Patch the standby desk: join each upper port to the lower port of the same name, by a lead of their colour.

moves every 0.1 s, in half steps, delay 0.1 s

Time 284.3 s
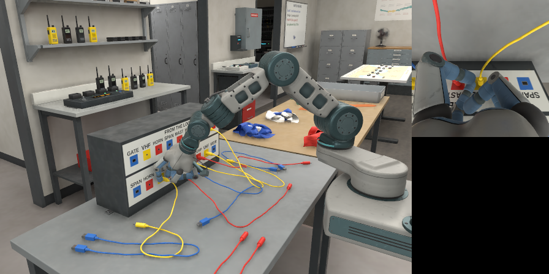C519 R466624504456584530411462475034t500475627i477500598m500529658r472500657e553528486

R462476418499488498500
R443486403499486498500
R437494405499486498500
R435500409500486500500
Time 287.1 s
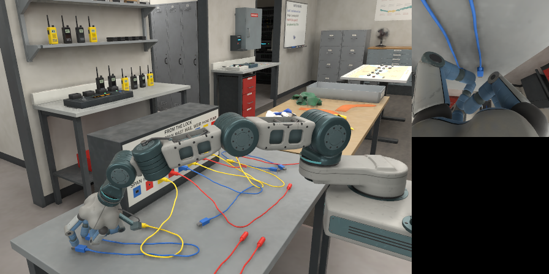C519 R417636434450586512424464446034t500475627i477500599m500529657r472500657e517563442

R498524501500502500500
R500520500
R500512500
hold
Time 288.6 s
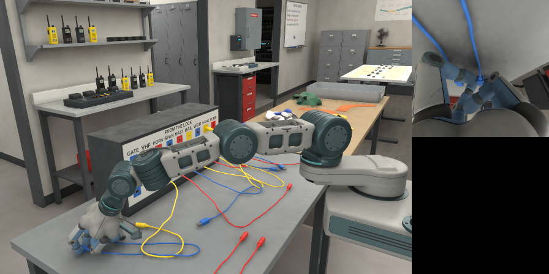C519 R417641434450586513424464447027t500475627i477500598m500521657r479500657e517568441

hold
hold
Rr520500489
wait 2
R504484502
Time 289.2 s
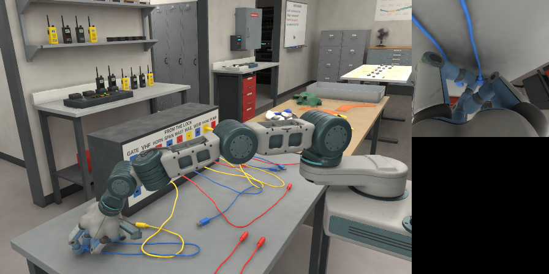C519 R417641434450586513424464447026t500475627i477500598m500520657r480500657e517568441

R509466506500502500500e507476512
R524442520500506500500
R545428536500510500500
R560426548500514500500
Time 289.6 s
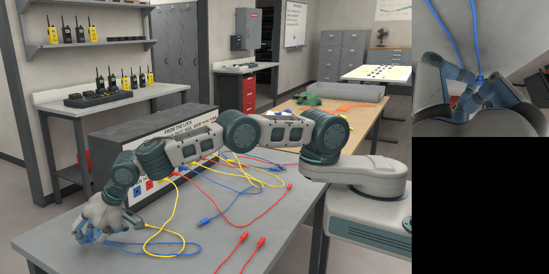C519 R420633437450586514422463449026t500475627i477500598m500520657r480500657e519562443

R570436553500514500500
R573448554502516499500
R573452558501516497500
R574456560499516498500
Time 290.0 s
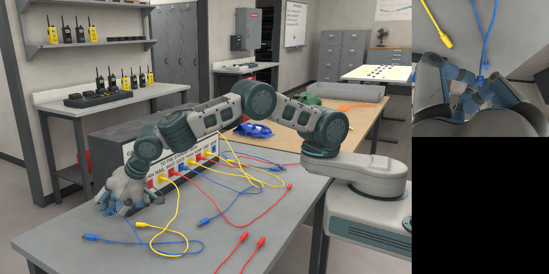C519 R435619448451585520418463457026t500475627i477500598m500520657r480500657e529544453

R575460562499518498500
R576460563501518497500e558454542
R570462565501516497500
R559468565500516500500
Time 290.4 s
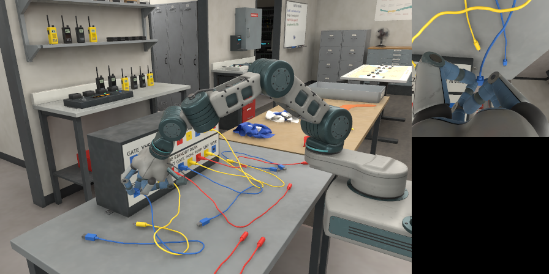C519 R451611461454585525413463468026t500475627i477500598m500520657r480500657e542531462

R544474560500514500500
R520486544501510497500
R502496529501506497500
R495502515
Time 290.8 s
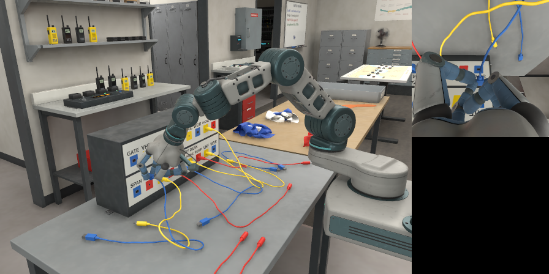C519 R458606473457585529410463475026t500475627i477500598m500520657r480500657e550525470

hold
hold
hold
hold
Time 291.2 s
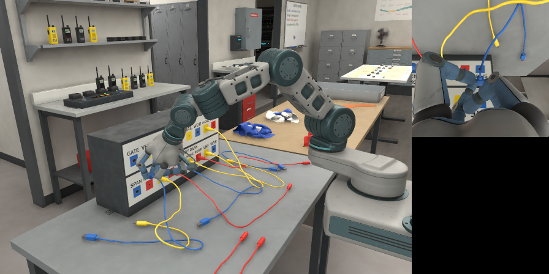C519 R458606474457586529410464476026t500475627i477500598m500520657r480500657e549525470

hold
hold
R500510500
R498526501
R496548505
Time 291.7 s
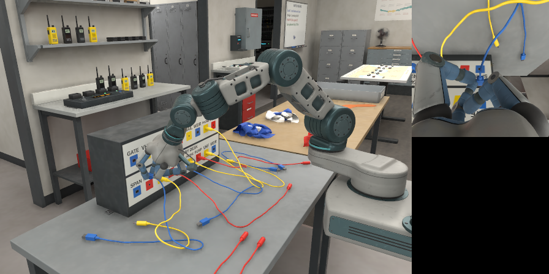C519 R458607474457586529410464476026t500475627i477500598m500520657r480500657e549526470

R493564507500502500500
R491564508
R490552506
R485534509
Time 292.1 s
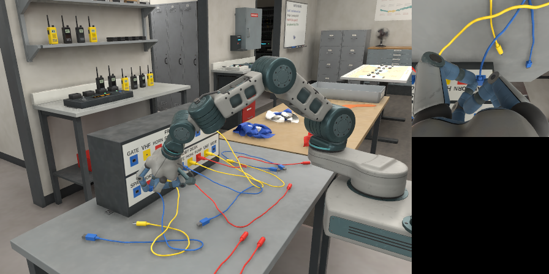C519 R456619475458586530410464477026t500475627i477500599m500520657r480500657e545531469

R481518514
R481506514
R484502512
R485498509
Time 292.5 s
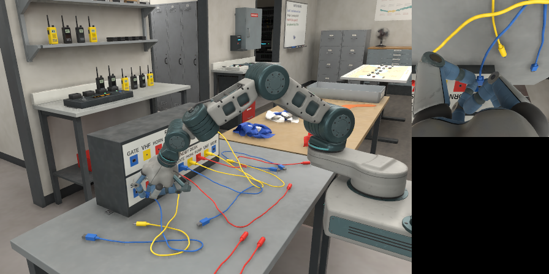C519 R453624478458586530410464477026t500475627i477500599m500520657r480500657e541535470

R486500508
hold
hold
hold
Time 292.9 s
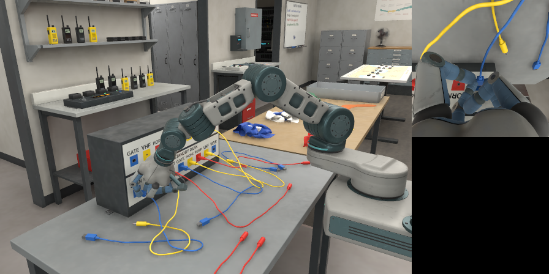C519 R450624479458586530410464476026t500475627i477500598m500520657r480500657e539536470

R495500508
R492500510
R489500513
R489500513500502500500
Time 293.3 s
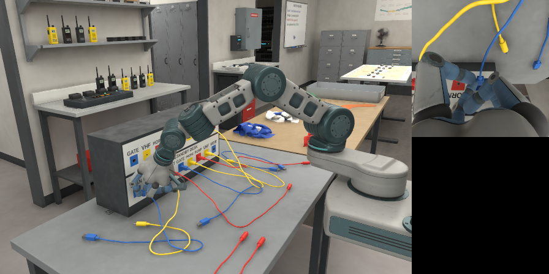C519 R450624480458586530410464476026t500475627i477500598m500520657r480500657e539536470

R488498515
R485500518
R485500521
R483500522
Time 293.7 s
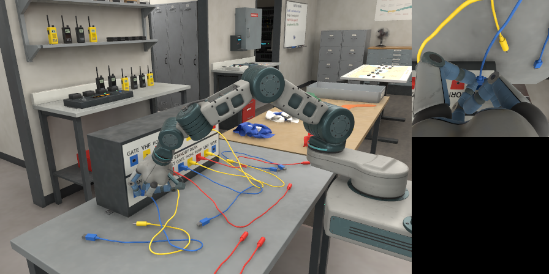C519 R449624480458586530410464476025t500475627i477500598m500520656r480500656e538536471

R485500521
R488498519
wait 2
R492500517
R494500513
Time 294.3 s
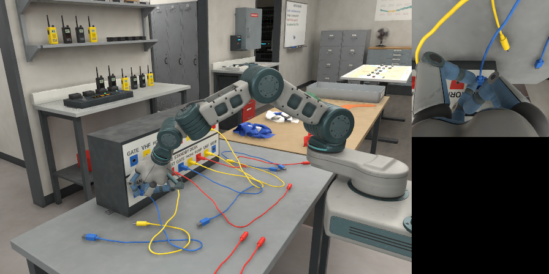C519 R448624481458586530410465476025t500475627i477500598m500520656r480500656e537537471

R498500508
R500498504
R503498501e505506501
R504500500e508504502
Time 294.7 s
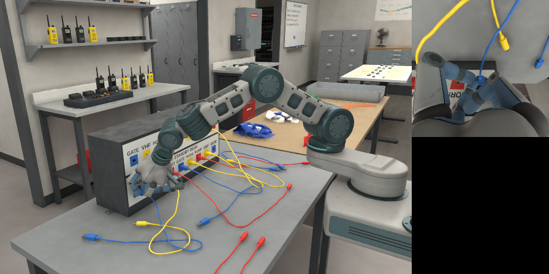C519 R448624481458586530410464476026t500475627i477500599m500520656r480500656e538536471

R504500500
R504500500
R504498500500500500500
hold
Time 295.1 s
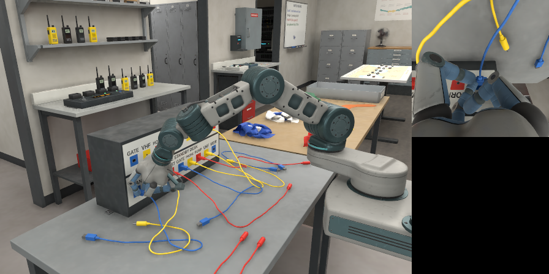C519 R449624481458586530410464477026t500475627i477500598m500520657r480500657e538537471

Rm500500498r499500498
Rm500510498r490500498
hold
R503498501m500510498r490500498
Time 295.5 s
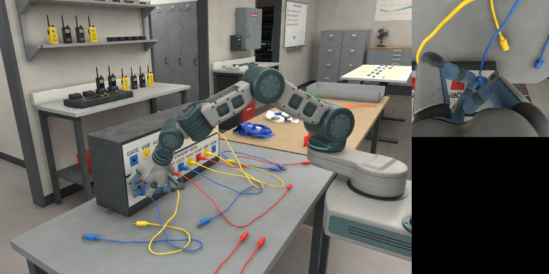C519 R449624480458586530410464477029t500475627i477500598m500523656r477500656e539537471

Rm500506501r494500501
Rm500501502r500500502
Rm500498503
Rm500497502r504500502
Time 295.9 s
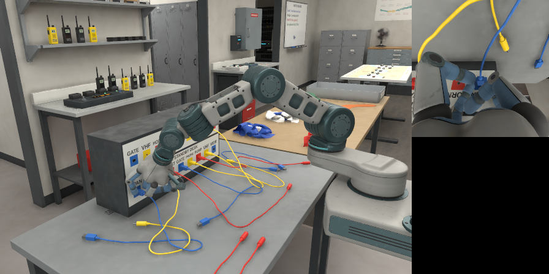C519 R449624480458586530410464477038t500475627i477500598m500532656r468500656e539537471

hold
Rm500498500
hold
hold
R510490494500504500500
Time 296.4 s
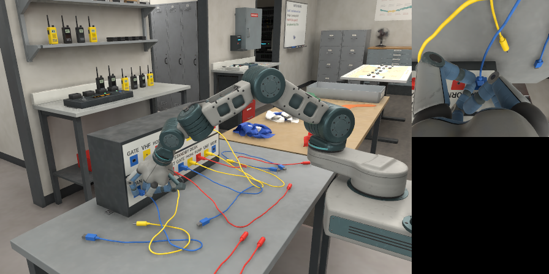C519 R449624480458586530410464477034t500475627i477500598m500529657r472500657e539537471

R523480484500508500500
R547474469500520500500
R567478459500534500500
R576484451500540500500
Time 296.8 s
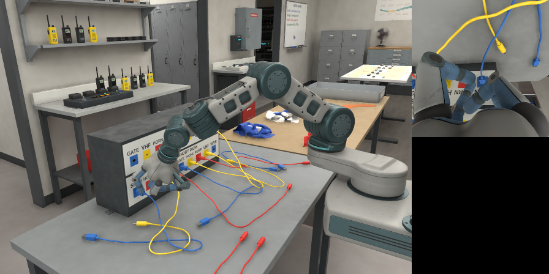C519 R456620476461586534408463487034t500475627i477500598m500528657r472500658e542534468

R576492451500544500500
R574498457502546499500
R573500455501546497500
R572502456499546498500
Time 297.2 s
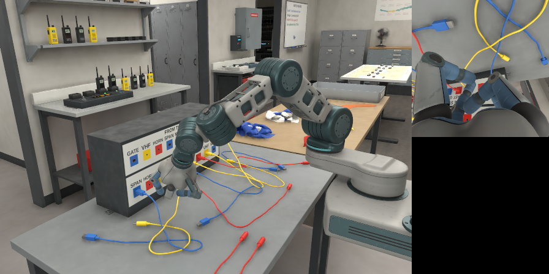C519 R473618466473585545409463516034t500475627i477500598m500528657r472500658e546531458

R571504459500546500500e505512459
R569506460502548499500
R569508460501548497500
R569510460501546497500
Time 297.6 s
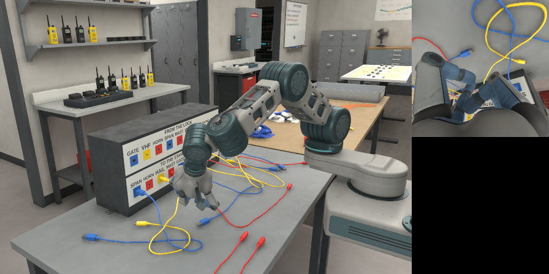C519 R488619457490586551419463546034t500475627i477500598m500528657r472500658e548532450

R570510462500546500500
R569510463500548500500
R570512464499548498500
R570514464499546498500
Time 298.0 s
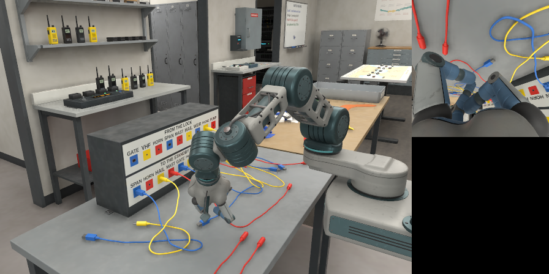C519 R504621449507586551440463571034t500475627i477500598m500528657r472500657e549534444

R568516465499544498500
R559522471499540498500
R549524477499536498500e514542503
R535524484499524498500
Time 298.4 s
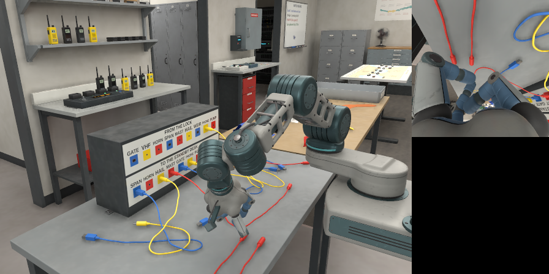C519 R518625442523586546464463586034t500475627i477500598m500528657r472500657e552539443

R520522490499512498500
R508512498
R501504502500502500500
hold
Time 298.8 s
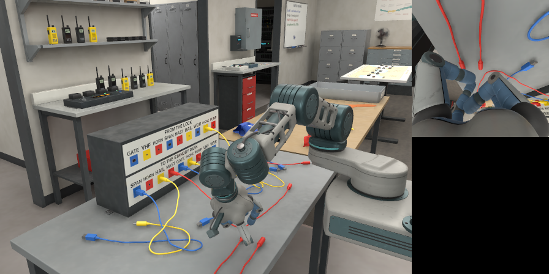C519 R522629440527586544472463589034t500475627i477500598m500528657r472500657e554545443

hold
hold
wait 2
R500508500
R500518500
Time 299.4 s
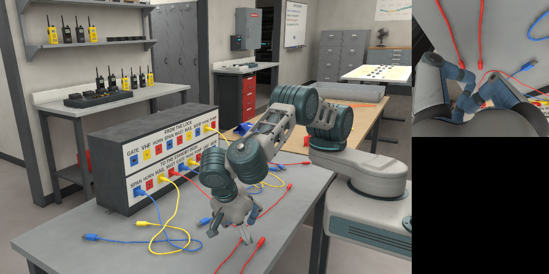C519 R521629440527586544472463589034t500475627i477500598m500528657r472500657e554545443

R500532500
R501540502498498501500
R501540502
R500534500
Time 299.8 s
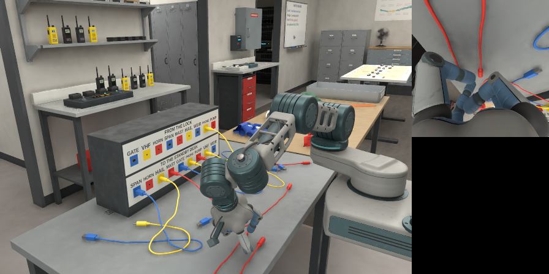C519 R522636440527586544471464589034t500475627i477500599m500528657r472500657e554551444

R500526500
R500518500
R500510500
R500506500
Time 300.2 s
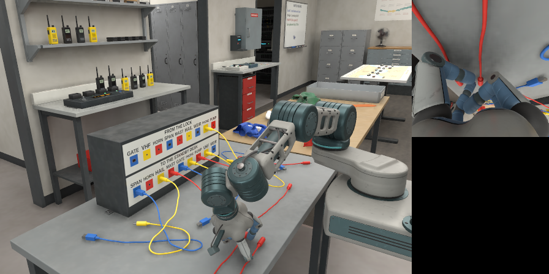C519 R522641440526586544471464589034t500475627i477500598m500528657r472500657e555556444

hold
hold
hold
Rm500490501r510500501
Rm500483495r517500495
